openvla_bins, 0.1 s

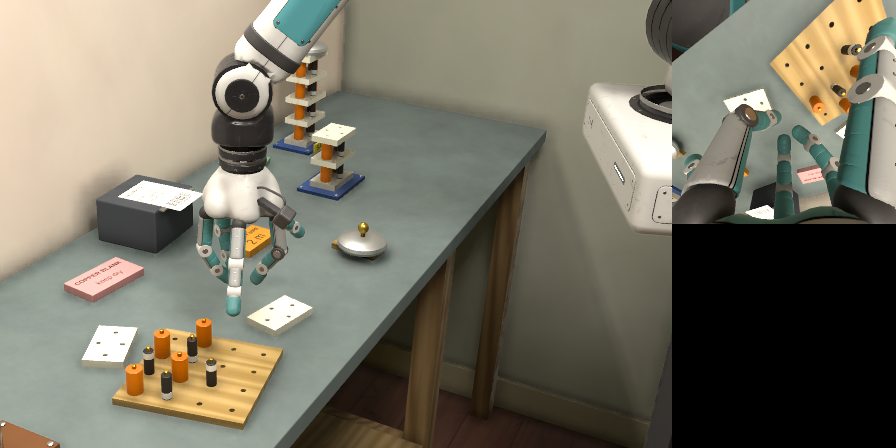R -123 62 1189, -5 90 43, -95 -17 26, 21, tips 0 -19 147, 111 -36 131, 11 15 147, -11 15 146, -113 -36 129. Camera 673, 5 -90 -43

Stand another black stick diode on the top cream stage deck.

124 138 112 128 128 128 35 128 128 128 128 128 128 128 128 128 128 128 128 128 128 128
